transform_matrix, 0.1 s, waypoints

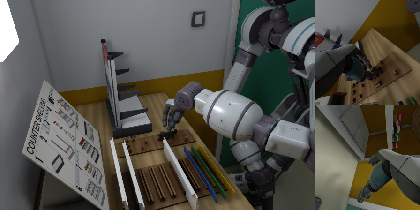R 234 -2 364, -10 -67 -73, 98 -18 3, 119, tips 21 -14 152, 30 130 154, 6 130 154. L 658 137 936, 29 -6 -96, -11 99 -10, 9, tips 22 -43 153, 34 -72 154, 9 -73 154. Base. Camera 838 1021 1534, -13 -87 -48, -99 16 -3
right matrix: 0.148 0.984 -0.100 0.234 0.719 -0.176 -0.672 -0.002 -0.679 0.027 -0.734 0.364; gripper: 0.119; thumb: 0.021 -0.014 0.152; index: 0.030 0.130 0.154; middle: 0.006 0.130 0.154
left matrix: -0.952 -0.106 0.287 0.658 -0.128 0.990 -0.062 0.137 -0.277 -0.095 -0.956 0.936; gripper: 0.009; thumb: 0.022 -0.043 0.153; index: 0.034 -0.072 0.154; middle: 0.009 -0.073 0.154
base: 0.000 0.000 0.000

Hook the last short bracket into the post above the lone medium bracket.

right matrix: 0.148 0.984 -0.099 0.235 0.719 -0.176 -0.672 -0.002 -0.679 0.028 -0.734 0.364; middle: 0.006 0.130 0.155
left matrix: -0.954 -0.096 0.285 0.658 -0.119 0.991 -0.064 0.138 -0.276 -0.095 -0.956 0.936; gripper: 0.010; thumb: 0.022 -0.043 0.154; index: 0.034 -0.073 0.154
